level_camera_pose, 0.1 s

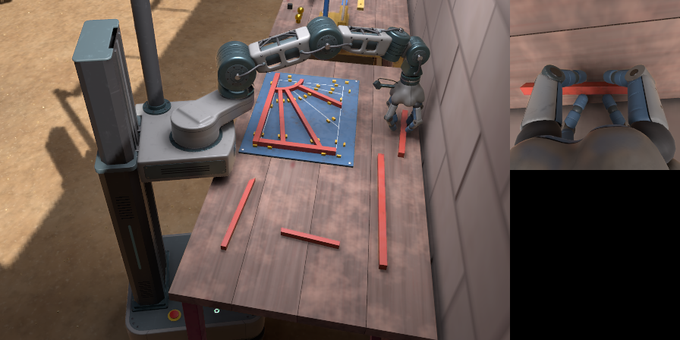R 489 948 1312, 4 100 -1, 88 -3 48, 47, tips 0 -33 157, 33 0 157, 0 33 157, -33 0 157. Base. Camera 980, 0 66 75, 100 0 0
R622737578504600499588497548047t500500500i500500500m500500500r500500500 B500500500

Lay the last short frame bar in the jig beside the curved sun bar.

R623737577501600499588500548046i499500500m500499500
